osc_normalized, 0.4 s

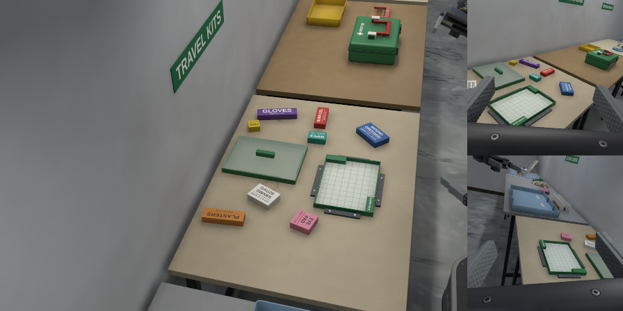R 387 -280 312, 24 97 -7, 92 -21 33, 110. L 363 340 309, 65 -76 -7, -76 -65 6, 110. Base. Camera 554 1327 1117, 26 -73 -63, -96 -28 -6

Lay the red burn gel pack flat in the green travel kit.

[-0.020, -0.007, 0.008, 0.000, 0.000, 0.000, -1.00, -0.020, -0.007, 0.011, 0.000, 0.000, 0.000, -1.00, 0.067, 0.016, 0.000]
